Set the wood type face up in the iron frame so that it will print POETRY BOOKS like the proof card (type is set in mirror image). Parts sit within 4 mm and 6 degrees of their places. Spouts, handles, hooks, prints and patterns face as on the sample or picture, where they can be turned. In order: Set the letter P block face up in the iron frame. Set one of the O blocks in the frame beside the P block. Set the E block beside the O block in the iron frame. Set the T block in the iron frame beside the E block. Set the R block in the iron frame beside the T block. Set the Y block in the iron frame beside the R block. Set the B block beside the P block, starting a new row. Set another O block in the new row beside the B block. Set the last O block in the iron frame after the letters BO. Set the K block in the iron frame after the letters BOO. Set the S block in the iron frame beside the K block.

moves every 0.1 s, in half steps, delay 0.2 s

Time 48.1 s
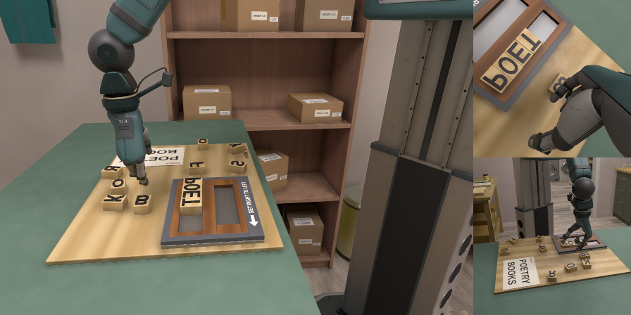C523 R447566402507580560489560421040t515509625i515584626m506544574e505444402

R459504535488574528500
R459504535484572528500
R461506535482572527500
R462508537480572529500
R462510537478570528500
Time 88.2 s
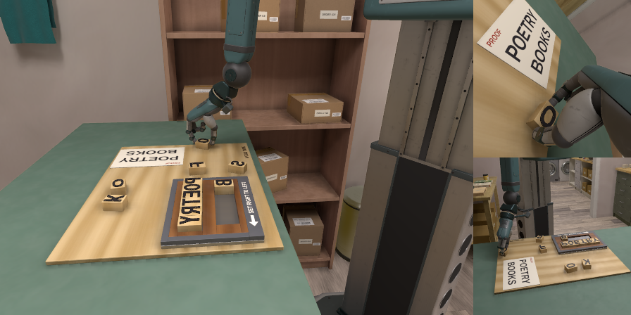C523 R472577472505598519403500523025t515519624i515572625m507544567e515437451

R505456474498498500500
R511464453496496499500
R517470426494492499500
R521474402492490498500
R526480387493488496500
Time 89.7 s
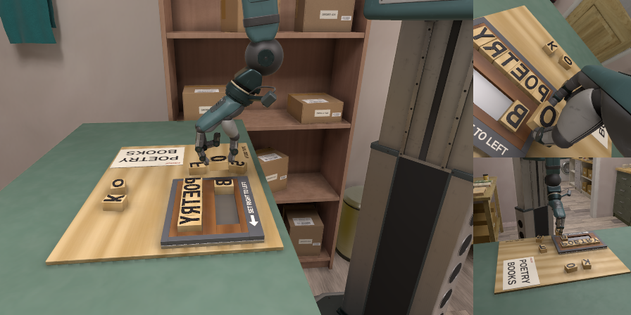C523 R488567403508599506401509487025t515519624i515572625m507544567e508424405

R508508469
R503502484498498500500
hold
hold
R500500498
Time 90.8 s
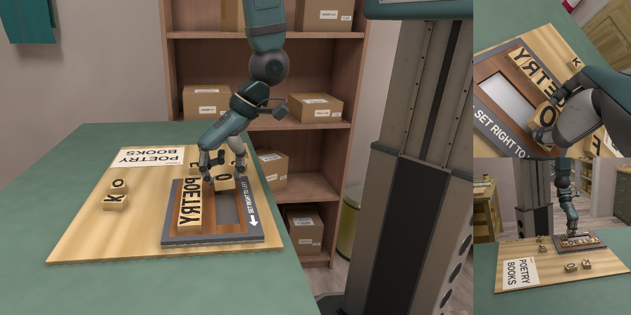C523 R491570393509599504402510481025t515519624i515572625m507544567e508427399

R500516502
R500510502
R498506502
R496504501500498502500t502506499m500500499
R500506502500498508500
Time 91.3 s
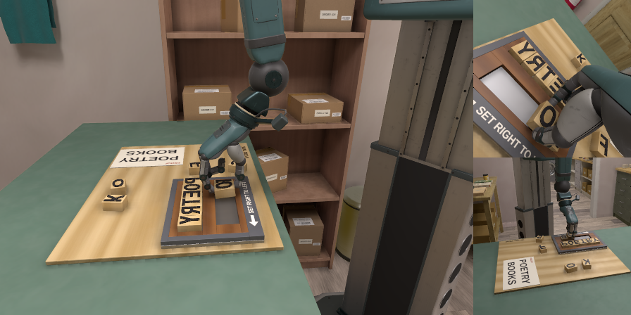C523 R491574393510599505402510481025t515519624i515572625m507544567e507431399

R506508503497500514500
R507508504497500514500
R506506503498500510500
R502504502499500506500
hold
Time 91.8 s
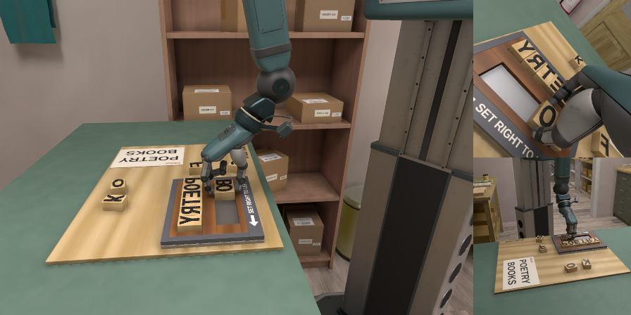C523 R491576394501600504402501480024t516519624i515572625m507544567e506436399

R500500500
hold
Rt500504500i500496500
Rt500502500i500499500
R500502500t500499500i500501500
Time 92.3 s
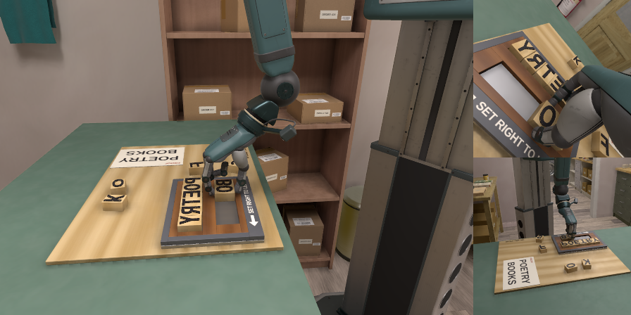C523 R491576394499600504402500480024t516519624i515572625m507544567e506436399

R500500500t500497500i500503500
R500496500t500495500i500505500
R500490500t500495500i500506500m500500503
R500482502t499498500m500500505
R491476502m500500506
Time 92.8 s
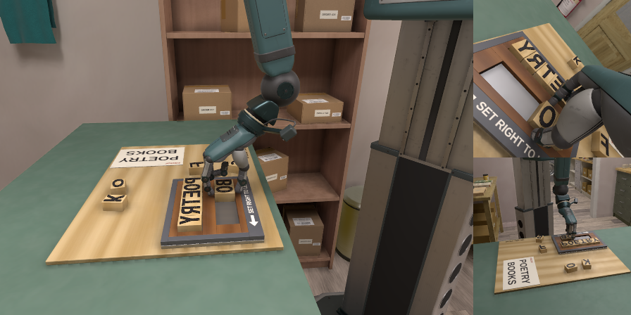C523 R491576394499600503402500480031t516515624i515577626m507544567e506435399

R481474504
R456474508502502500500m500500503
R428478512502504500500
R403482518502504500500
R384484520504504501500
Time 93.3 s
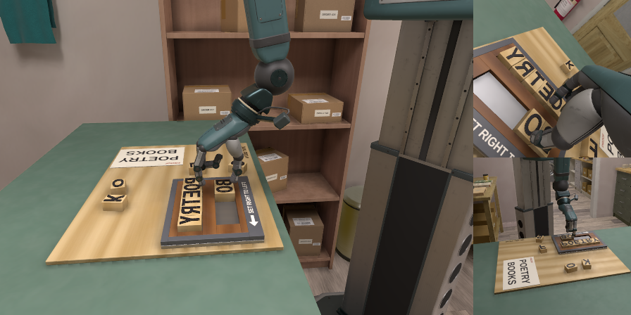C523 R484569395499600504402499481033t515513624i515580626m507543574e507428402

R375490522
R377498523504502501500
R381508524504502501500
R390516521
R409518517
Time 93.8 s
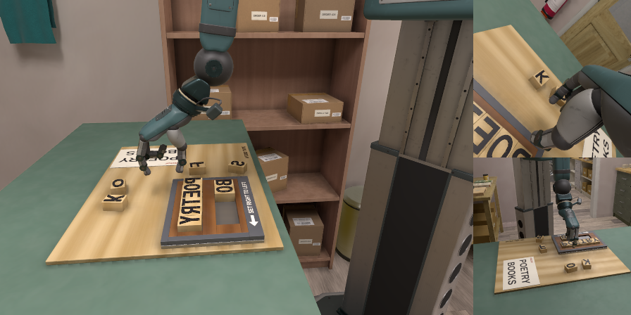C523 R452567400499600507401500484033t515513624i515580626m507543574e506432407

R430516513502500502500
R453510509502500502500
R472506507
hold
R498502502
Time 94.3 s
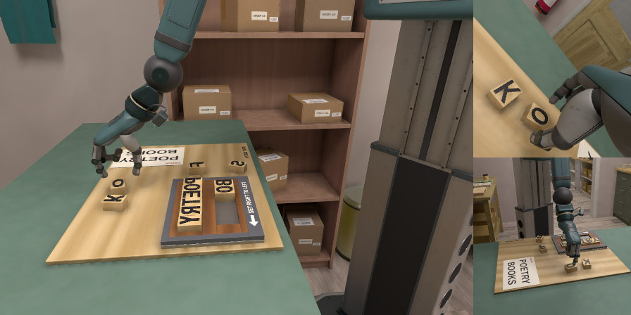C523 R432571404499600509401500485033t515514624i515580626m507543574e504442409

hold
hold
R500508498t500505500i500495500
R500518498
R500522500t500505500i500495500
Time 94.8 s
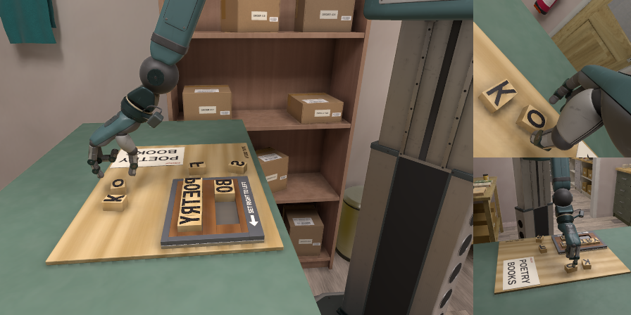C523 R431572404498600509401500485032t515515624i515579626m507543574e504444409

R500522500500502500500t500504500i500494500
R500520500t500504500i500494500
R500516500500500500500t500504500i500494500
R500512500t500504500i500494500
R500506500502498500500t500504500i500494500
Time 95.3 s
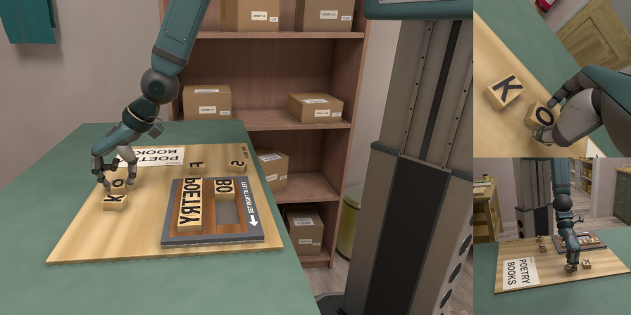C523 R431578404499600509401500485020t515521624i515569626m507543574e504449409

R502502498508488502500t500504500i500494500
R503502496518476503500t500502499i500497499
R503502494527464507500t500505499i501494498m500500498
R503504494532456512500m500500497
R505504495535454517500t500506499i501494499m500500497
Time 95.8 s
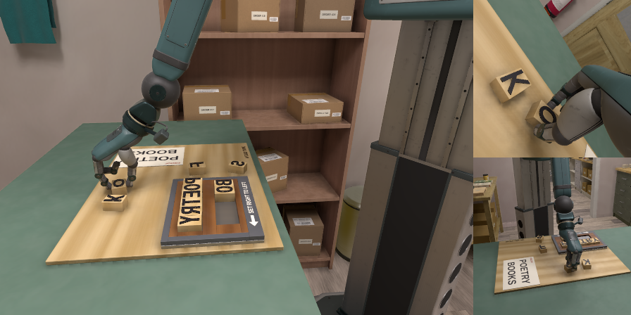C523 R431579404493598520405500469016t515523624i515565625m507544574e504450408

R507504495535456519500m500500497
R507504497529466518500
R505504497520478514500t500506499m500500497
R502502498511488508500
Rm500500497
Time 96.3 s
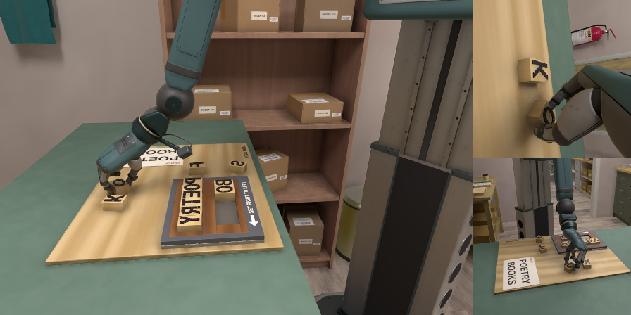C523 R431579404468586540421500438016t515524624i515565626m507544569e505451406

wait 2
R500502500t500503499i500497499
Rt501500500i500499500m500500501
Rt500498500i500502500
R500496500t500496500i500504500
R500488500t500490500i500513500m500500502
R500478500t500485500i500519499
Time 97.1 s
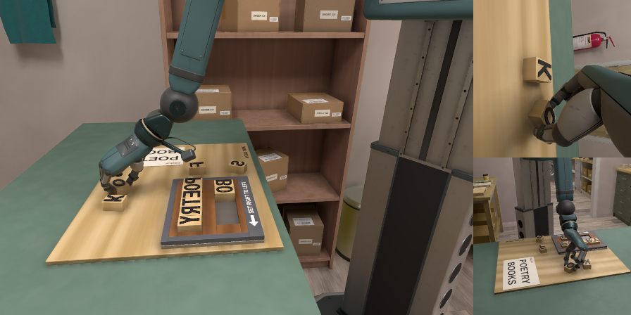C523 R432579404466585541423500437019t515521624i515567626m507544567e505451405

R500470502498502500500t500490500i500514499m499500505
R498464502494506499500t500496500m499500505
R499472504484516499500i500501500
R499482506474526499500m500500502
R498486508461538501500
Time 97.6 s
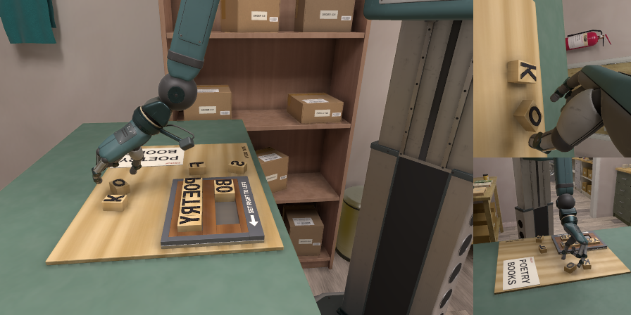C523 R432572404469587538419497442040t515509624i515585625m506544573e505444406

R500488508453546501500
R502492511449550500500
R502496513445554499500
R502498513445554501500
R504500511445552501500
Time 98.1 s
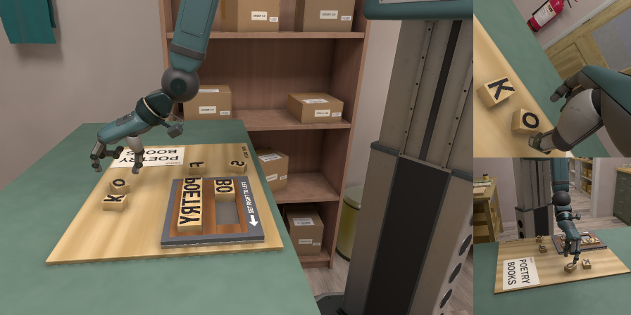C523 R432569405479598508403480487040t515509624i515584625m506543574e505442410

R504504511444552503500
R506508513444552503500
R506510511447548502500
R504510509451544503500
R504510509458536504500
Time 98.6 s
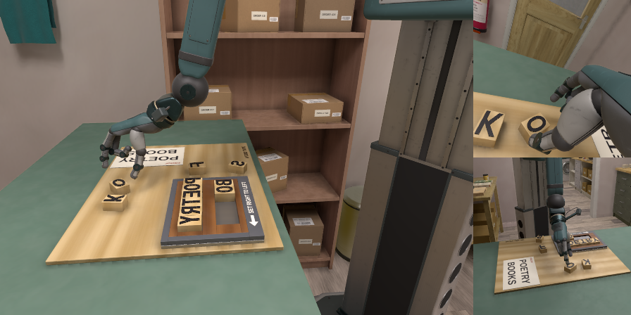C523 R433570407471591469411487543040t515509624i515584625m506543574e504445413

R505508507469528502500
R503504505479518502500
R502504502487510502500
R502502502494506501500
hold
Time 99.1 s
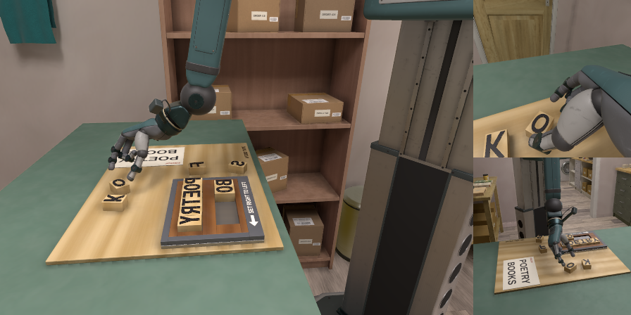C523 R433572407460579454424499565040t515509624i515584625m506543574e504448414

R500500500
hold
R500502498t500505500i500494500
R495508495500498498500
R491516492i500495500
R491522492502498500500t500503500i500495500
R495524495502498500500t500503500i500495500
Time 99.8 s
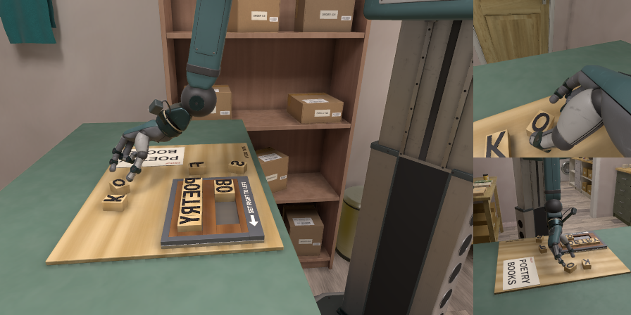C523 R433573407461579453424500565033t515513624i515579625m506543574e504450414

R498518498t500504500i500495500
R500510500t500504500i500496500
R502506500t500504500i500496500
R500504500502498498500t501500500i500499500
R498500500509492494500t500504499i500496499m500500499
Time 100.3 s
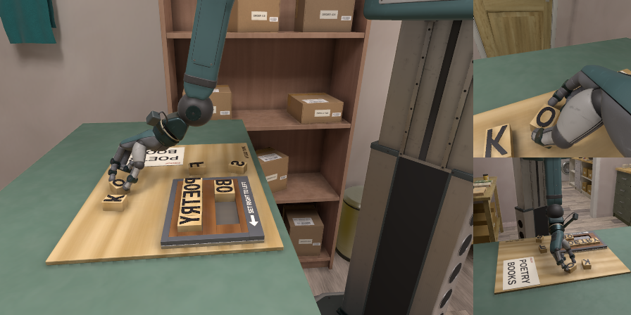C523 R432578406461580454423500564026t515518624i515573625m506543574e505455413

R496498499517484487500i500495499m500500497
R494498497526474481500t499506499
R495498495532466480500t500505500m500500497
R495496495534462482500m500500497
R495498495532462484500m500500497
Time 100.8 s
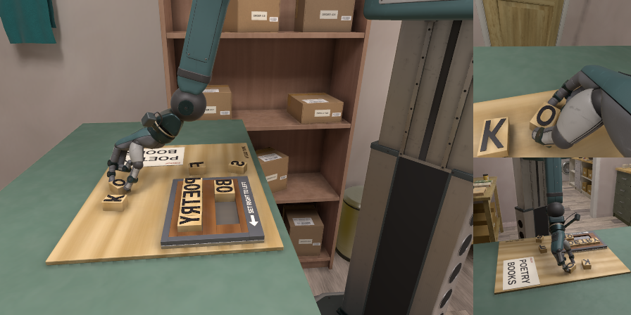C523 R432578406477590462414500552025t515519624i515572625m506544571e504451413

R497500495531462488500m500500497
R497498495530460492500
R497500493530458494500
R497500493531458496500
R499500494531458500500
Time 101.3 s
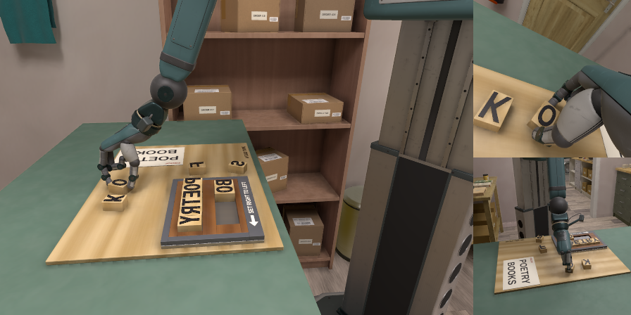C523 R431578405498599487401500517025t515519624i515572625m506544567e504449411

R499500494528460501500
R501502494522468502500
R501500496516478501500
R500490498508488502500
R500478500
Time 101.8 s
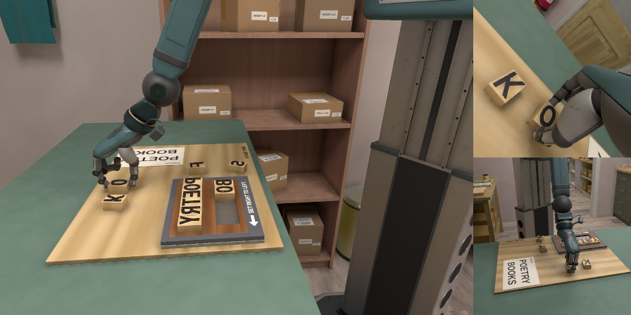C523 R431579405498599511402500482025t515519624i515572625m506544567e504449409

R502464500
R507458497
R520458492498502498500
R539462487496502497500
R565470480495504495500
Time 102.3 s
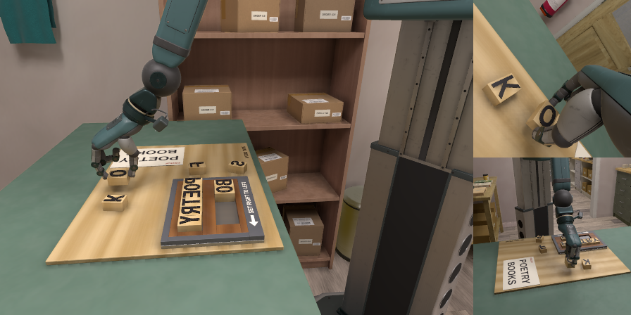C523 R432570404497599513402500479025t515519625i515572625m506544567e505439408

R587478474493504493500
R602484467493504493500
R611490465491504492500
R613500463491504492500
R613508463491502492500
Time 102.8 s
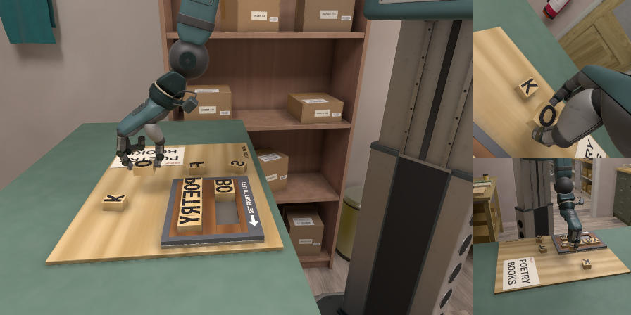C523 R454564398502600508402503482025t515519625i515572625m506544567e508425404

R607514466494502491500
R596518468493500493500t499505499i501495500m500501499
R579520473495500493500
R561518477497500495500
R542512484497498495500
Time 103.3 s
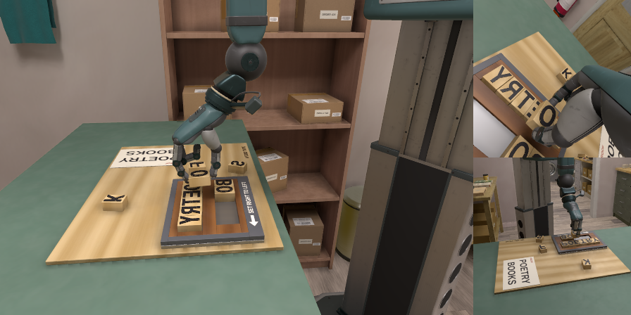C523 R483567389508600501402508483025t515519624i515572625m506544566e509424397

R524508490
R511504494
hold
hold
hold
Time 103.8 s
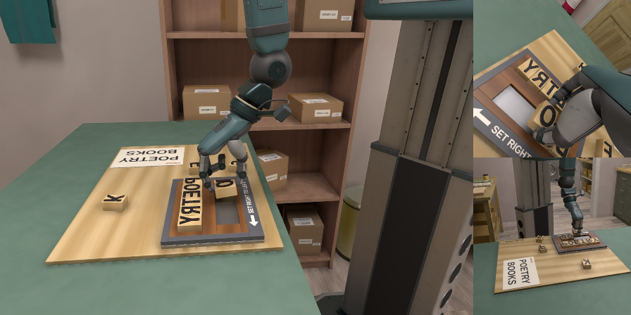C523 R491569386511599499402511482025t514519624i515572626m506545566e509426394

R500504500498502502500
R502512500497504504500
R502518502497504504500
R500522502
R500518502
R500512502t501504500
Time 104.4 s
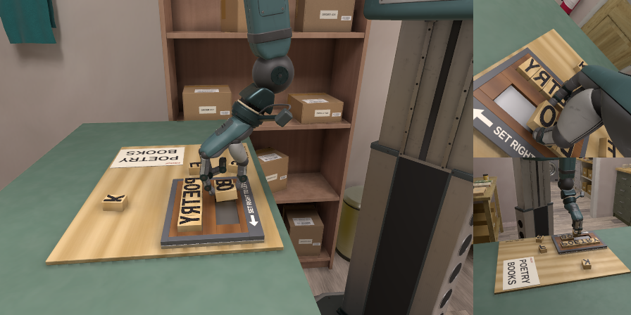C523 R491572386509600497402508484025t514519624i515572626m506545566e508430394

R498504502
R498502502500500502500
R500506502498500508500
R506510503497500514500
R507510504497500514500
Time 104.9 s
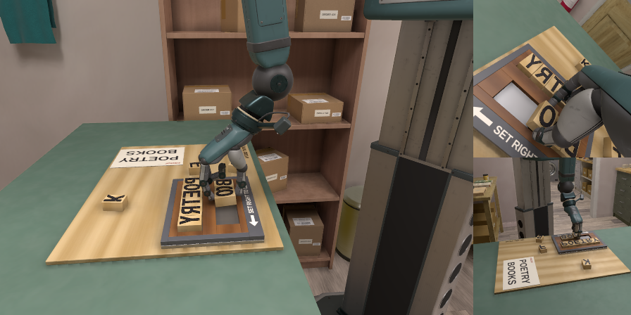C523 R491574386507600497401507484025t514518625i515572626m506545566e508433394

R504506503498500510500
R502504502499500506500
hold
hold
hold
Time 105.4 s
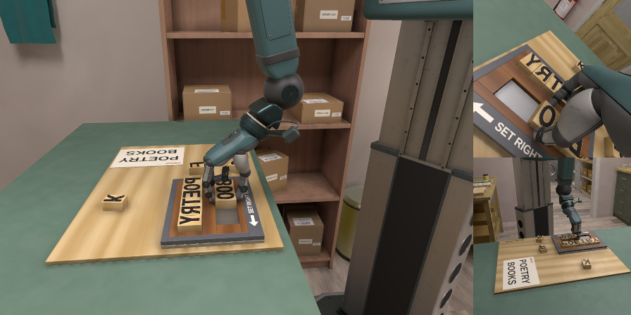C523 R492576387498600496401498484025t514518625i515572626m506545566e507437394

Rt501503500i500498500
R500502500t499500500i500499500
R500500500t500498500i500502500
R500496500t500495500i500504500
R500490500t500490500i500512500m500500502
R500484500t501492500m500499505
R494478501t501496500m500500505
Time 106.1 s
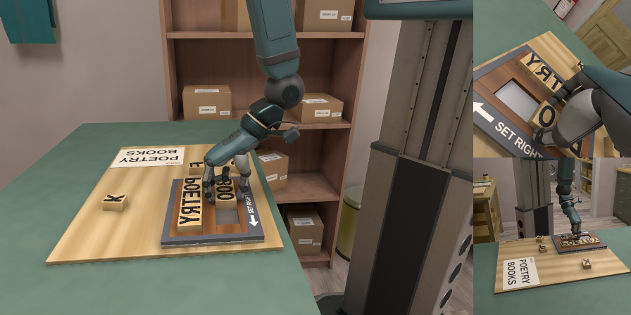C523 R491576387498600496401498484030t514515625i515576626m506545566e507436394

R482474500500502500500m500499505
R459476502498504500500i500500499
R434478503498508500500m500500502
R407480504496510497500m500500501
R389484505496512497500
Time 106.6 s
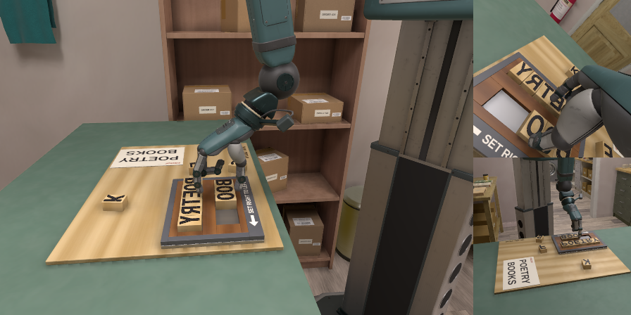C523 R485570387498600495401498487040t515509625i515584625m506543573e508429396

R381490505496512499500m500500501
R379498505496510499500
R385508504496510499500
R395514506496510499500
R415516506
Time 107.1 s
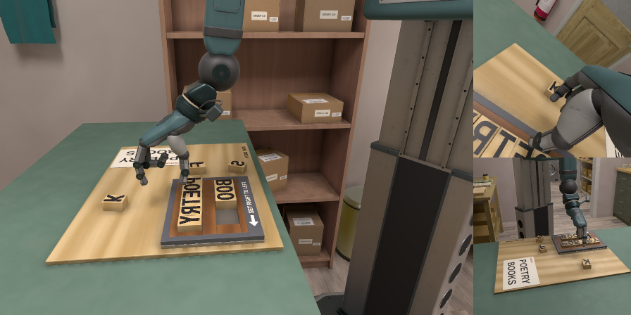C523 R454568387500600491400500497040t515509625i515584625m506543574e507432400

R434514505498504502500
R455510503498504502500
R473508501
R489504502
hold
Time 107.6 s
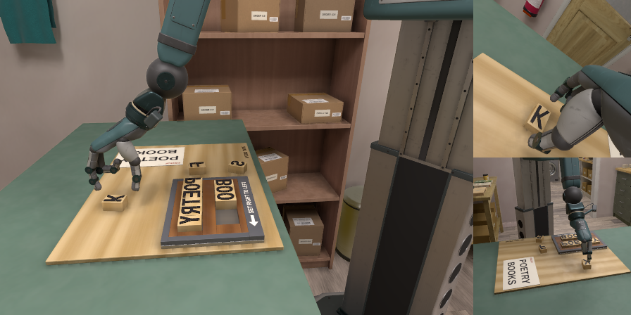C523 R435571388500599489400500502040t515509625i515584625m506543574e505442402

hold
R500500500
R500502500t500503500i500494501
R500508500
R500516500t500503500i500495500
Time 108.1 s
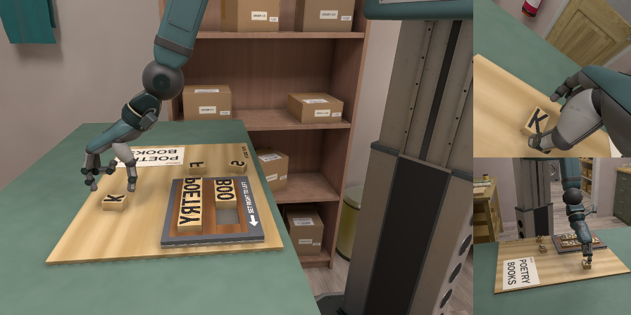C523 R435572388500599489400500503039t515510625i515583625m506543574e505442402

R500522500t500503500i500495500
R500522500t500503500i500495500
R500518500t500503500i500495500
R500516500t500504500i500494500
R500508500t500505500i500494500
